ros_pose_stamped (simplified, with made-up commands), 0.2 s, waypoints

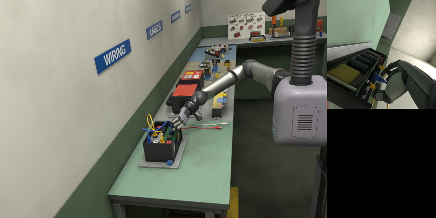R 538 -108 951, 84 28 -47, -26 96 10, 13, tips 13 22 91, 14 57 92, 5 37 56, -9 35 50. Base. Camera 236 927 1523, 27 -87 -40, -96 -24 -12
pose: {position: {x: 0.5384, y: -0.1082, z: 0.9512}, orientation: {x: -0.087, y: 0.854, z: 0.112, w: 0.501}}
gripper: {position: 0.0128}
thumb: {thumb_x: 0.0127, thumb_y: 0.0220, thumb_z: 0.0906}
index: {index_x: 0.0141, index_y: 0.0573, index_z: 0.0921}
middle: {middle_x: 0.0055, middle_y: 0.0374, middle_z: 0.0558}
ring: {ring_x: -0.0086, ring_y: 0.0347, ring_z: 0.0500}
base: {forward: 0.0000, left: 0.0000, turn_left: 0.000}

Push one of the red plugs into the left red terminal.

pose: {position: {x: 0.5197, y: -0.1132, z: 0.9714}, orientation: {x: -0.087, y: 0.854, z: 0.112, w: 0.500}}
gripper: {position: 0.0140}
thumb: {thumb_x: 0.0142, thumb_y: 0.0211, thumb_z: 0.0901}
index: {index_x: 0.0141, index_y: 0.0573, index_z: 0.0911}
middle: {middle_x: 0.0055, middle_y: 0.0374, middle_z: 0.0608}
ring: {ring_x: -0.0086, ring_y: 0.0337, ring_z: 0.0550}
base: {forward: 0.0001, left: 0.0000, turn_left: 0.000}
